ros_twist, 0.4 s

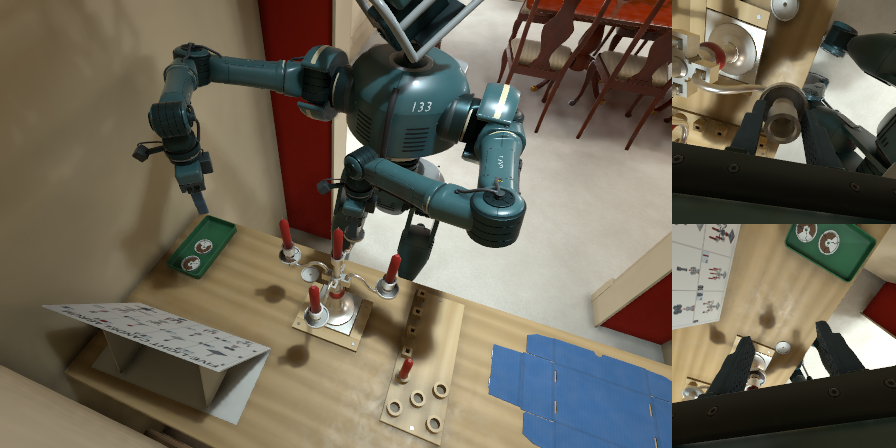R 437 -339 361, 0 -1 -100, -74 -67 1, 66. L 271 -18 237, 4 0 -100, -99 -14 -4, 38. Base. Camera 840 176 961, -59 -26 -77, -41 91 1

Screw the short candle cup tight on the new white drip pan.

right_twist: {linear: {x: 0.000, y: 0.000, z: 0.000}, angular: {x: 0.00, y: 0.00, z: 0.00}}
right_gripper: {position: 0.066}
left_twist: {linear: {x: 0.000, y: 0.000, z: 0.000}, angular: {x: -0.10, y: 0.00, z: 2.16}}
left_gripper: {position: 0.038}
cmd_vel: {linear: {x: 0.000, y: 0.000}, angular: {z: 0.000}}
